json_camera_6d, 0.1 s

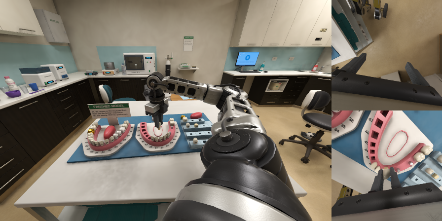R -34 64 540, 3 86 50, 57 -43 70, 18. L -443 119 -125, 0 88 47, -53 40 -75, 110. Base. Head -58 28. Camera 1288, 0 -88 -47
{"right": {"position": [-0.034, 0.064, 0.540], "rotation": [-0.824, -0.261, 0.503, 0.566, -0.431, 0.703], "gripper": 0.018}, "left": {"position": [-0.443, 0.119, -0.125], "rotation": [0.850, 0.248, -0.465, -0.527, 0.398, -0.751], "gripper": 0.110}, "base": [0.000, 0.000, 0.000], "head": [-1.014, 0.488]}

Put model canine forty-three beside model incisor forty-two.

{"right": {"position": [-0.073, 0.072, 0.529], "rotation": [-0.769, -0.301, 0.564, 0.638, -0.407, 0.654], "gripper": 0.000}, "left": {"position": [-0.444, 0.120, -0.125], "rotation": [0.850, 0.248, -0.465, -0.527, 0.398, -0.751], "gripper": 0.110}, "base": [0.000, 0.000, 0.000], "head": [-1.013, 0.488]}
